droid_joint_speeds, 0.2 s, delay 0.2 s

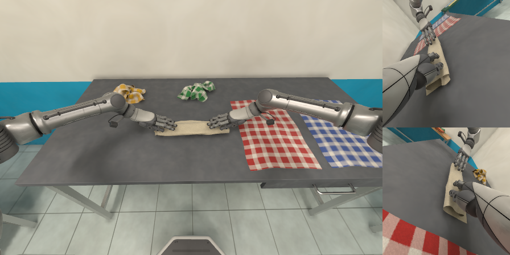R joints 58 59 -69 95 113 -47 -55, 626 -196 806, 1 11 -99, 8 99 11, 39, tips 31 105 101, 29 155 105, 5 166 110, -19 156 105. L joints 53 58 -63 98 106 -49 -49, 615 188 805, 1 -11 -99, -9 99 -11, 40, tips 31 -105 101, 29 -155 104, 5 -166 109, -19 -156 105. Torso joints 690. Base. Head 0 48. Camera 134 0 1387, 67 0 -75, 0 -100 0

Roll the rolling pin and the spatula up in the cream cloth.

[0.07, -0.18, 0.05, -0.38, 0.09, -0.17, -0.17, 0.62, 0.000, 0.000, 0.000, 0.000, 0.000, 0.000, 0.000, 0.000, 0.000, 0.000, 0.000, 0.000, 0.07, -0.18, 0.07, -0.37, 0.09, -0.16, -0.19, 0.62, 0.000, 0.000, 0.000, 0.000, 0.000, 0.000, 0.000, 0.000, 0.000, 0.000, 0.000, 0.000, -0.001, 0.000, 0.000, 0.00, 0.00, 0.00]
